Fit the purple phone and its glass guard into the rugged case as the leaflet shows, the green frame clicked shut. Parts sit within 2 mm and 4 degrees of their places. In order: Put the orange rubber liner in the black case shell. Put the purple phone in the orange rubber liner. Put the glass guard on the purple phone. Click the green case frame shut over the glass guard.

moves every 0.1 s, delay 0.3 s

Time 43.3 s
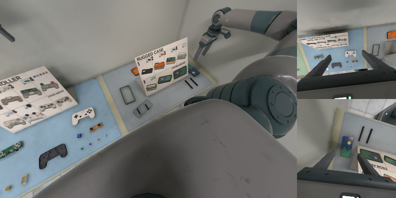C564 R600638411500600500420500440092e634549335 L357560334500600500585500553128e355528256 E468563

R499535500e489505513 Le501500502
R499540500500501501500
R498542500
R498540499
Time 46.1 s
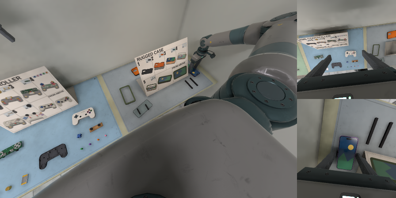C564 R599673411500600500420500440083e624555346 L357560333500600500585500553128e355528256 E468563

hold
hold
R500499499500500500492
hold
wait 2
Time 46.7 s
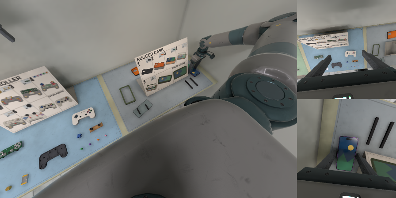C564 R599675411500600500420500440083e623555347 L357560333500600500585500553128e355528256 E468563

hold
hold
R500499499500500500492
hold
R500499499500500500492
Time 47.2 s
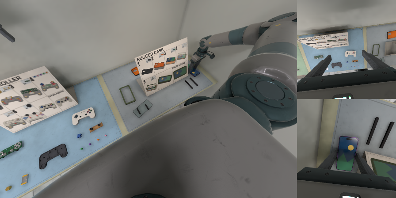C564 R599675411500600500420500440075e623555347 L357560333500600500585500553128e355528256 E468563

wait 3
R500495498
R500491498
R501482498
R501473499
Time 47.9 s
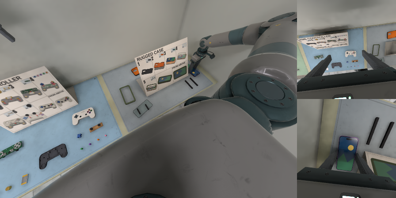C564 R599675411500600500420500440071e623555347 L357560334500600500585500553128e355528256 E468563

R500461499
R500453499
R500447499
R500445499500501500500
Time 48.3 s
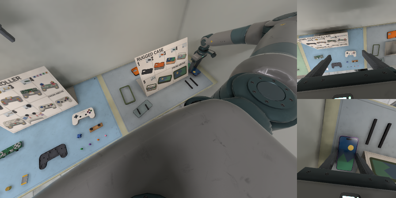C564 R600672411500600500420500440071e625554345 L357560333500600500585500553128e355528255 E468563

R501445499500502500500
R500445499
R500445499500502500500
R498444499500502500500
